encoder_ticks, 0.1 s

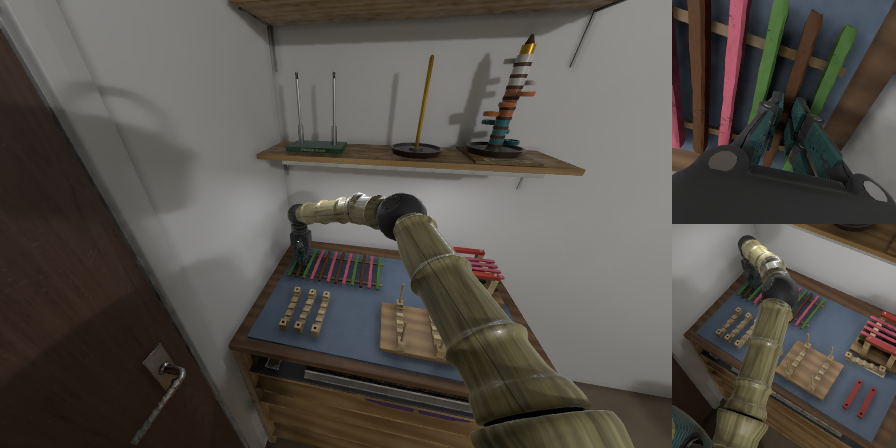R joints 100 2 51 53 -57 -67 58, 949 52 38, 0 -1 -100, 30 96 -1, 13. Torso joints 671. Base. Camera 140 -10 694, 86 -9 -51, -11 -99 0
3188,2074,2624,2655,1404,1282,2704,13,671,0,0,2048

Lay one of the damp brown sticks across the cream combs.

3187,2072,2624,2652,1404,1282,2703,12,671,0,0,2048
